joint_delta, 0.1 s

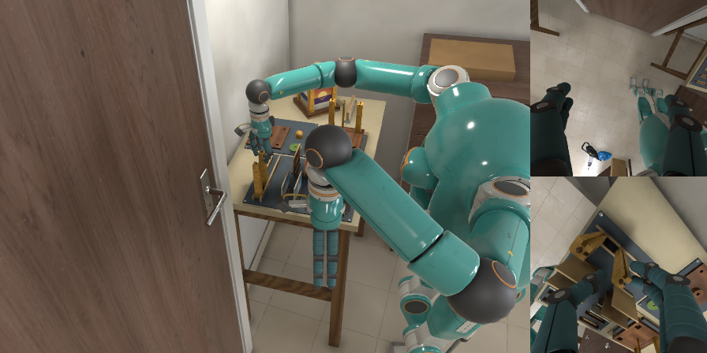R joints 79 54 -54 75 -100 95 -87, 572 -272 131, 0 0 -100, 52 -85 0, 31, tips 0 -25 146, 12 24 146, -12 23 146. L joints 111 90 -61 98 -65 115 -49, 398 351 417, 0 -1 -100, 0 -100 1, 126, tips 0 75 145, 12 -74 147, -12 -74 147. Torso joints 465. Base. Camera 430 937 1111, 9 -74 -66, -100 -7 -5

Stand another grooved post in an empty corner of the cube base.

R500500500500500500500491t500509500i500493501m500493501 B500500500
